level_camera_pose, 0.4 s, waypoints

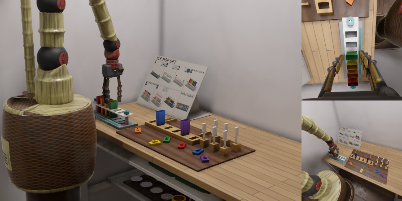R -189 649 2286, 0 100 -1, -80 0 -60, 58. Base. Camera 767, 0 28 96, 100 0 0
R453662822500600499420500440058 B500500500

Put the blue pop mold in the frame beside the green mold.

R485655802500600500421500439058
